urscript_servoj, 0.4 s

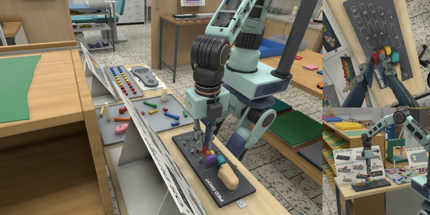R joints -43 40 -10 85 12 60 124, 457 335 968, -10 0 -99, -99 9 10, 15. Torso joints 391. Base. Camera 764 697 1389, -34 -76 -55, -92 39 3
servoj([-0.7512, 0.7067, -0.1776, 1.4802, 0.2050, 1.0536, 2.1595])
rq_move(227)
set_torso([0.391])
set_base([0.000, 0.000, 0.0000])

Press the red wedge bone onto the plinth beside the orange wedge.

servoj([-0.7520, 0.7149, -0.1770, 1.4892, 0.2102, 1.0347, 2.1674])
rq_move(237)
set_base([0.000, 0.000, 0.0001])
